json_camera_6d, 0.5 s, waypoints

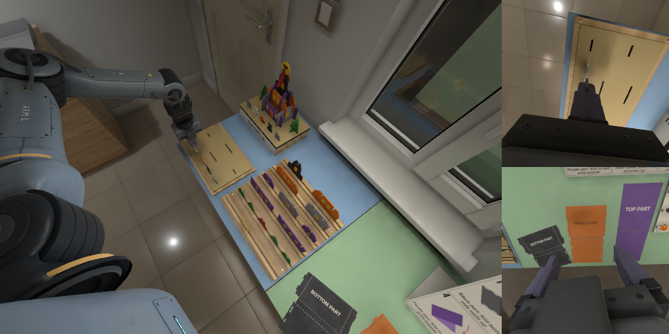R 415 448 427, 0 45 89, 68 66 -33, 94. L -236 -100 870, 0 46 89, 83 -49 26, 3. Base. Head 47 63. Camera 838, 0 -46 -89
{"right": {"position": [0.415, 0.448, 0.427], "rotation": [0.736, -0.603, 0.307, 0.677, 0.657, -0.333], "gripper": 0.094}, "left": {"position": [-0.236, -0.100, 0.870], "rotation": [-0.558, -0.736, 0.384, 0.830, -0.494, 0.259], "gripper": 0.003}, "base": [0.000, 0.000, 0.000], "head": [0.828, 1.098]}

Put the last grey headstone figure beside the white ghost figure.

{"right": {"position": [0.415, 0.448, 0.427], "rotation": [0.736, -0.603, 0.307, 0.677, 0.657, -0.333], "gripper": 0.094}, "left": {"position": [-0.272, -0.131, 0.927], "rotation": [-0.557, -0.739, 0.380, 0.830, -0.494, 0.257], "gripper": 0.000}, "base": [0.000, 0.000, 0.000], "head": [0.827, 1.098]}
